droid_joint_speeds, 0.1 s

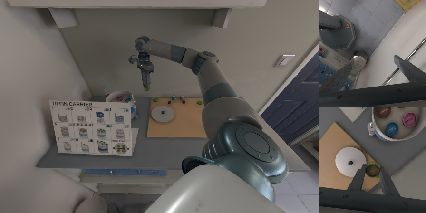R joints 96 57 -85 85 -88 100 -53, 639 -451 1075, 0 0 -100, 99 -15 0, 39. L joints 61 128 -39 129 121 -99 11, 198 554 1194, 0 0 -100, 0 100 0, 128. Torso joints 729. Base. Head -45 41. Camera 113 -59 1462, 53 -53 -66, -70 -71 0

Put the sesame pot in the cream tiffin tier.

[0.01, -0.46, 0.04, -0.26, 0.00, 0.02, 0.21, 0.72, 0.01, 0.01, 0.00, 0.00, 0.00, 0.00, 0.00, 0.00, 0.000, 0.000, 0.000, 0.00, 0.00, 0.00]
